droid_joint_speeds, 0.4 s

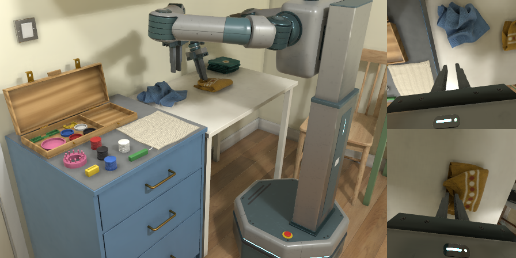R joints 80 11 -98 52 -77 92 -46, 658 -87 796, -38 0 -93, -93 4 38, 16. L joints 100 54 -98 117 94 -87 62, 538 288 972, 0 0 -100, 0 -100 0, 26. Torso joints 690. Base. Camera -596 1575 1548, 55 -69 -46, -78 -63 1

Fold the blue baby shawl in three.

[0.03, 0.02, -0.01, 0.05, -0.08, -0.10, 0.03, 0.87, 0.00, 0.00, 0.00, 0.00, 0.00, 0.00, 0.00, 0.80, 0.000, 0.000, 0.000, 0.000]
